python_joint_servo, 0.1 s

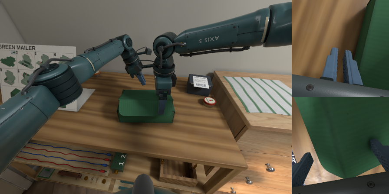R joints 121 18 -119 91 -60 73 -27, 470 -63 117, 0 1 -100, 100 -3 0, 104. L joints 91 -1 -83 27 102 -80 114, 651 2 95, 8 -38 -92, -99 2 -10, 11. Torso joints 262. Base. Head -1 39. Camera 115 -2 421, 78 -1 -62, -2 -100 0
right.servo_j([2.106, 0.321, -2.077, 1.594, -1.046, 1.268, -0.476])
right.gripper.move(0.104)
left.servo_j([1.592, -0.018, -1.443, 0.469, 1.778, -1.388, 1.993])
left.gripper.move(0.011)
torso.move(0.262)
base.move(0.000, 0.000, 0.000)
head.move(-0.018, 0.675)

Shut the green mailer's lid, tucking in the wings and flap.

right.servo_j([2.104, 0.323, -2.075, 1.592, -1.045, 1.269, -0.484])
right.gripper.move(0.103)
left.servo_j([1.593, -0.027, -1.442, 0.448, 1.778, -1.391, 1.983])
left.gripper.move(0.000)
head.move(-0.015, 0.674)
